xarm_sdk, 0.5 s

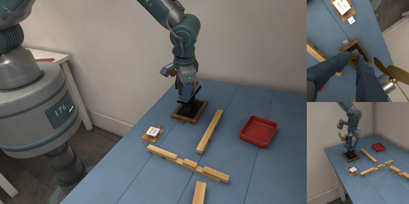R 630 120 923, -10 22 -97, -38 90 24, 22. Base. Camera 733 -509 1340, -28 77 -58, 96 25 -12
arm.set_servo_cartesian([629.9, 119.9, 923.1, 166.3, -0.3, -157.1])
arm.set_gripper_position(206)
base.move(0.0, 0.0, 0.0)

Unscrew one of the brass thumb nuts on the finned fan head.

arm.set_servo_cartesian([622.0, 112.5, 921.9, 166.3, 0.2, -93.1])
arm.set_gripper_position(85)
base.move(0.1, 0.0, 0.0)
